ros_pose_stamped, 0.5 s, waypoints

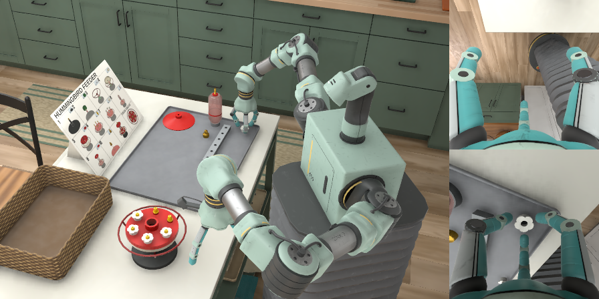R 117 -714 30, -1 0 -100, -75 66 0, 45, tips 0 -31 147, 27 15 146, -26 16 146. L 429 142 324, 0 0 -100, 0 -100 0, 142, tips 0 82 147, 71 -41 147, -71 -41 147. Base. Camera 633 1031 1362, -19 -76 -63, -97 23 1
right_pose: {position: {x: 0.1169, y: -0.7138, z: 0.0295}, orientation: {x: 0.412, y: -0.911, z: -0.001, w: 0.003}}
right_gripper: {position: 0.0454}
right_thumb: {thumb_x: 0.0000, thumb_y: -0.0306, thumb_z: 0.1467}
right_index: {index_x: 0.0267, index_y: 0.0152, index_z: 0.1464}
right_middle: {middle_x: -0.0264, middle_y: 0.0156, middle_z: 0.1463}
left_pose: {position: {x: 0.4293, y: 0.1421, z: 0.3238}, orientation: {x: -1.000, y: 0.000, z: 0.001, w: 0.001}}
left_gripper: {position: 0.1421}
left_thumb: {thumb_x: 0.0000, thumb_y: 0.0820, thumb_z: 0.1466}
left_index: {index_x: 0.0711, index_y: -0.0410, index_z: 0.1465}
left_middle: {middle_x: -0.0711, middle_y: -0.0410, middle_z: 0.1465}
base: {forward: 0.0000, left: 0.0000, turn_left: 0.000}

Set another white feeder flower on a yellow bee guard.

right_pose: {position: {x: 0.1167, y: -0.7135, z: 0.0250}, orientation: {x: 0.412, y: -0.911, z: 0.002, w: 0.001}}
right_thumb: {thumb_x: 0.0000, thumb_y: -0.0305, thumb_z: 0.1466}
right_index: {index_x: 0.0268, index_y: 0.0154, index_z: 0.1464}
right_middle: {middle_x: -0.0265, middle_y: 0.0160, middle_z: 0.1462}
left_pose: {position: {x: 0.4291, y: 0.1422, z: 0.3239}, orientation: {x: -1.000, y: 0.000, z: 0.000, w: 0.000}}
